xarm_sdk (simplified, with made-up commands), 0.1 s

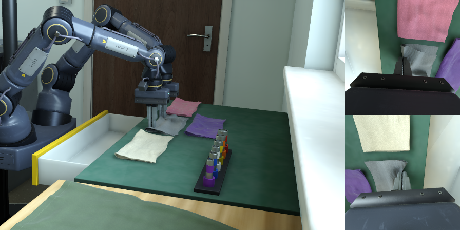R 549 -79 800, 5 1 -100, -100 -1 -5, 2. L 547 77 795, 4 -1 -100, 100 0 4, 2. Base. Camera 912 -1481 1206, -20 95 -25, 97 22 6
right.set_servo_cartesian([549.0, -79.5, 800.0, -177.2, 0.5, -89.5])
right.set_gripper_position(17)
left.set_servo_cartesian([546.7, 76.8, 794.9, 177.8, 0.3, 89.7])
left.set_gripper_position(18)
base.move(0.0, 0.0, 0.0)

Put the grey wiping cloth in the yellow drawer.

right.set_servo_cartesian([548.0, -82.3, 803.2, -177.9, -0.2, -89.8])
right.set_gripper_position(0)
left.set_servo_cartesian([548.7, 77.0, 801.6, 177.6, 0.1, 89.9])
left.set_gripper_position(36)
base.move(0.0, 0.1, 0.0)
